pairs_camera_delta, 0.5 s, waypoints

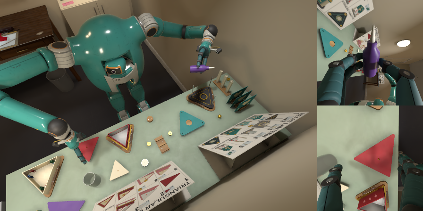R -399 225 834, 5 58 81, -36 -75 56, 126, tips 0 -75 146, 12 74 147, -12 74 146. L 204 -191 800, -34 90 -27, -29 -37 -88, 31, tips 0 26 145, 12 -22 147, -12 -23 147. Base. Camera 886, -5 -53 -85

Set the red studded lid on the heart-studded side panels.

R: position x=-8 y=-1 z=+6 rotation rx=+3.0 ry=+0.7 rz=+0.7 thumb thumb_x=+0 thumb_y=+0 thumb_z=+0 index index_x=+0 index_y=-1 index_z=+0 middle middle_x=+0 middle_y=+0 middle_z=+0 | L: position x=+0 y=+0 z=+0 rotation rx=+0.1 ry=+0.0 rz=+0.0 grip=-15 thumb thumb_x=+0 thumb_y=-11 thumb_z=-3 index index_x=+0 index_y=+10 index_z=-3 middle middle_x=+0 middle_y=+8 middle_z=-2 | base forward=+0 left=+0 turn_left=+0.0
